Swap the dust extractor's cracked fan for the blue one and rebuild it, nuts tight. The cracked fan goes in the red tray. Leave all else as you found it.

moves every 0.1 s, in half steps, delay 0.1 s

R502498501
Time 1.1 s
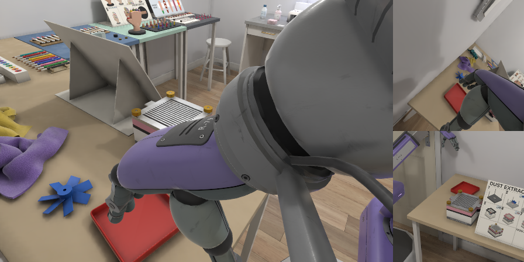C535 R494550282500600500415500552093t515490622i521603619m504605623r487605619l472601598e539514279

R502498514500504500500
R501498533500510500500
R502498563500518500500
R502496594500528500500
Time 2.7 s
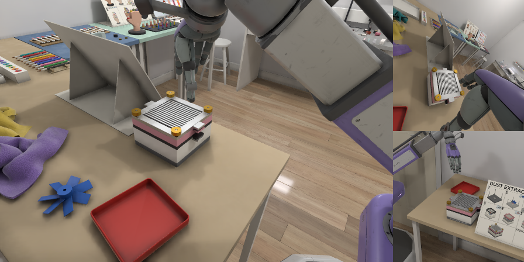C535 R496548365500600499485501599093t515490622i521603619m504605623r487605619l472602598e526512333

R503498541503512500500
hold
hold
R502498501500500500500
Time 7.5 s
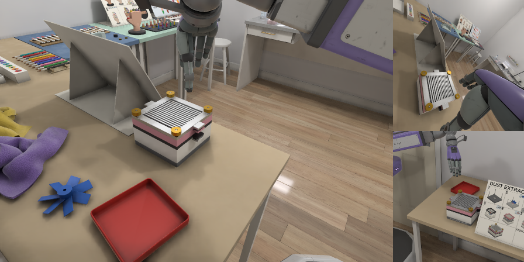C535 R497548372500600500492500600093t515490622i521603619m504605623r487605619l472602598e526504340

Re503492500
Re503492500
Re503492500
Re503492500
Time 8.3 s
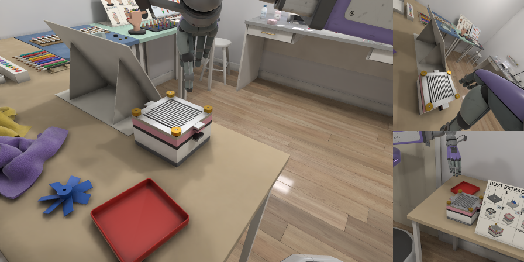C535 R497548372500600500492500600093t515490622i521603619m504605623r487605619l472602598e527501340

Re502494501
Re500494500
hold
Re500496500
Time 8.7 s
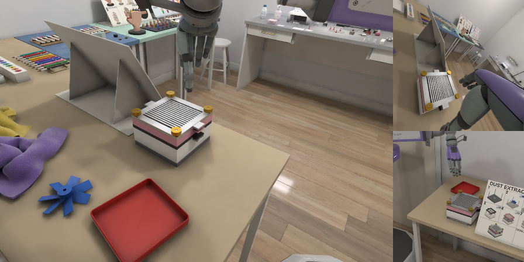C535 R497548372500600500492500600093t515490622i521603619m504605623r487605619l472602598e527499340

hold
R502496501e500496500
hold
hold
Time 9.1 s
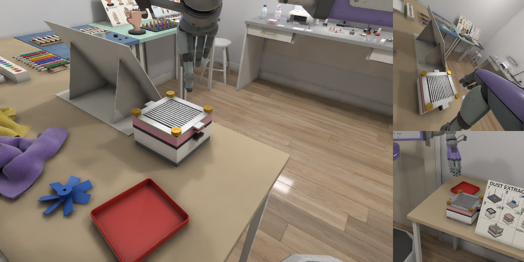C535 R497548372500600500492500600093t515490622i521603619m504605623r487605619l472602598e527499340

hold
hold
E510508
E535526
E564548
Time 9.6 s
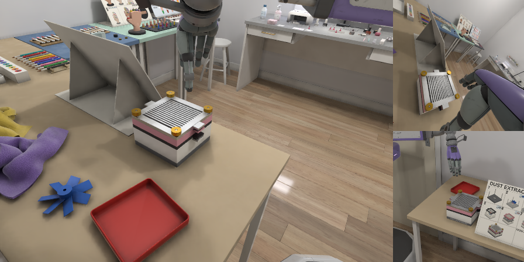C535 R497548372500600500492500600093t515490622i521603619m504605623r487605619l472602598e527499340

E583562
E580560
E556542
hold
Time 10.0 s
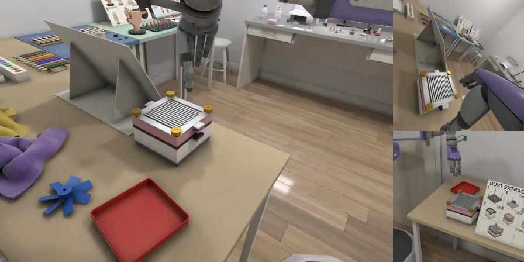C535 R497548372500600500492500600093t515490622i521603619m504605623r487605619l472602598e527499340

hold
hold
hold
hold
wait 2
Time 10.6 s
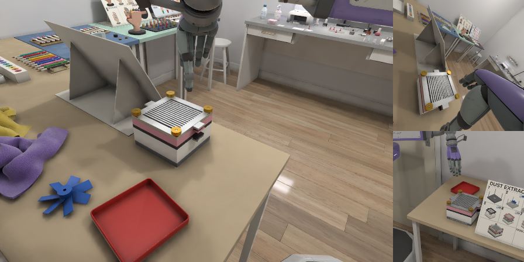C535 R497548372500600500492500600093t515490622i521603619m504605623r487605619l472602598e527499340

B492496500
B479491500
B469486500
B468485499
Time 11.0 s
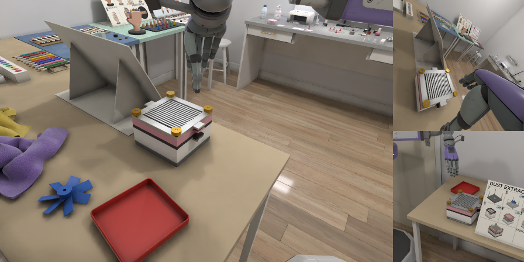C535 R503548371500600500492500600093t515490622i521603619m504605623r487605619l472602598e532499339

B477489499
hold
hold
B500500500
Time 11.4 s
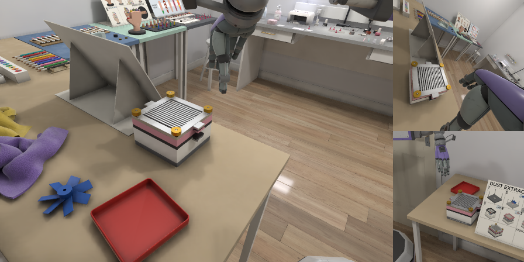C535 R512547371500600500492500600093t515490622i521603619m504605623r487605619l472602598e542499338

hold
Ri501500500r500490503l500497501
Ri502500500m501500500r500466500l501481506
Rm502500500r502439482l505453501
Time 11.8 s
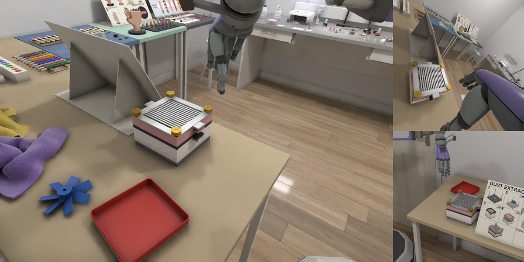C535 R512548371500600500492500600093t515490622i522603619m504605623r487600621l472600599e542499338

Ri502500500m502500500r503442465l509439479
Rr505461460l509452470
Rr503485473l507476472
Rr501495488l503494486
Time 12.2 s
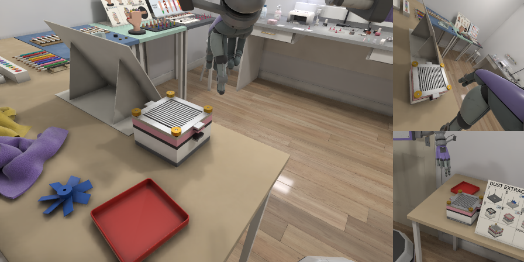C535 R512548371500600500492500600093t515490622i524603619m506605623r491534587l480536581e542499338

Rt500501500m500499500r500499495l502498493
R501494502500502500500t500504500i500497501m500496500
R498488501500504500500t500508500i500494502m500492500
R489496502500522500500t500510500i500491503m500490500
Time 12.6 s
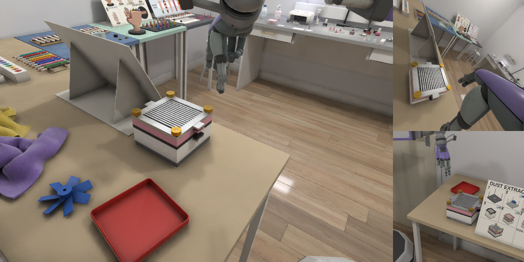C535 R512547371500600500493500600093t515493622i524602620m506603623r491532579l482532571e542499338

R476514503500544500500t500511500i500492502m500489500
R458542504500568500500t500511500i500491502m500489500
R445568506500588500500t500511500i500491501m500489500
R438584505500598500500t500510500i500490501m500489500
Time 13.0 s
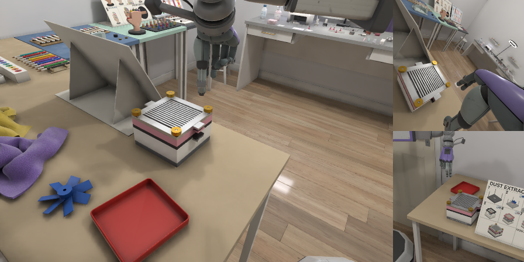C535 R505553371500600500531500595070t515506622i524591622m506589623r491532579l482532570e529501338

R439586504500598500500t500507500i500489500m500489500
R449576505500582500500t500506500i500489500m500489500
R464562506499560498500t500505500i500491500m500495500
R482540504498534501500t500505500i500496500m500496500
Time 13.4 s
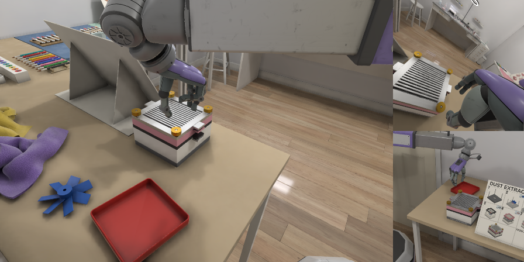C535 R493570372500600501582499557047t515515622i524578623m506576623r491532579l482532570e499516346

R494522501498514501500t500502500
R503506501t501510498i499492499m500491498r500499497l501500499
R503500501t500497500i500498500m501500500r500499499l500501500
Rt499499500m500502500
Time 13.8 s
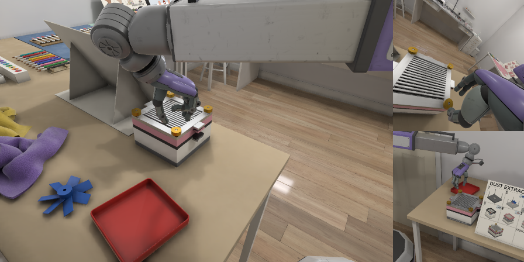C535 R491575372500600500588500548034t516522622i524571623m506570622r491531578l482532570e493522350

Rt499499501m500504501
Ri500502500
Rl501500501
hold
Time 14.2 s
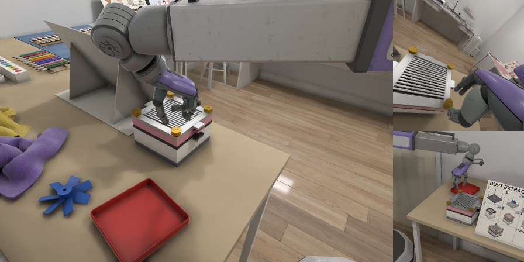C535 R491575372500600500588500548037t515521622i524574623m506574623r491531578l482532570e493522350

hold
R503510501
R503522501
R500532500
R500538500
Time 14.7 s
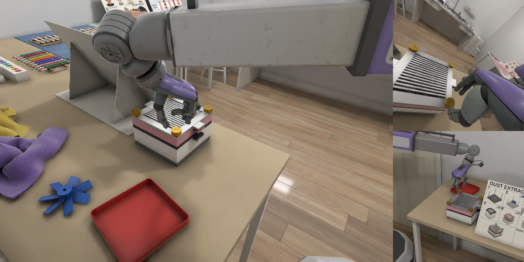C535 R491578372500600500588500548037t515521622i524574623m506574623r491531578l482532571e493524350

R500530500
R503514501
R503504501
hold
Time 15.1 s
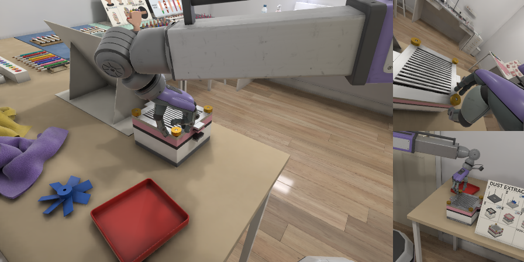C535 R491584372500600500588500548037t515521622i524574623m506574623r491531578l482532571e492529350

hold
Rt500503500i500499500m500498500
Rt500506500i500496500m500495500
Rm500495500
Rt500506500i500496500m500495500
Rt500505500i500496500m500495500
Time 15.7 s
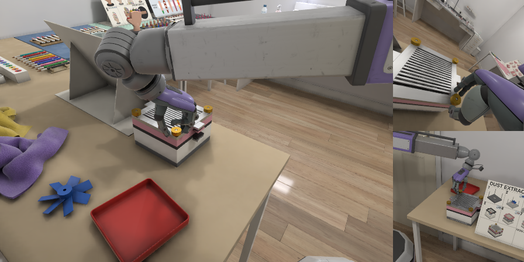C535 R491584372500600500587500548029t515526622i524571623m506569623r491531578l482532571e492529350

Rt500505500i500496500m500495500
Rt500505500i500496500m500495500
Rt500500499i500496500m500499500
Ri500496500
